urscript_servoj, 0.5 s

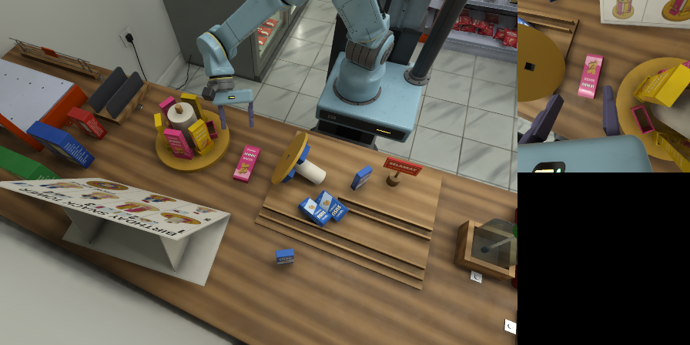R joints 16 31 -44 112 53 80 29, 485 -280 974, 63 31 -72, 44 -90 0, 63. Torso joints 457. Base. Camera 887 39 1604, -42 -25 -87, -40 92 -7
servoj([0.2758, 0.5444, -0.7608, 1.9495, 0.9317, 1.4026, 0.5086])
rq_move(33)
set_torso([0.457])
set_base([0.000, 0.000, 0.0000])

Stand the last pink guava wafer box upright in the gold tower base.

servoj([0.1703, 0.5525, -0.7920, 2.2139, 1.4508, 1.2417, 0.4023])
